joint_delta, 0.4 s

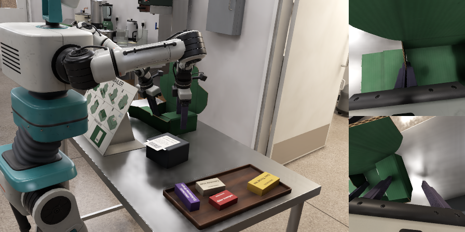R joints 106 28 -121 87 -77 53 -94, 561 -116 81, 20 18 -96, -52 -82 -25, 102. L joints 96 19 -122 78 -101 51 -113, 615 120 19, 38 0 -92, -1 -100 0, 2. Torso joints 386. Base. Camera -368 -1053 573, 65 68 -34, 74 -67 7

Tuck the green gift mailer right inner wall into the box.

R530468463546450493769499 L483493501475520498471498 T499 B500500500
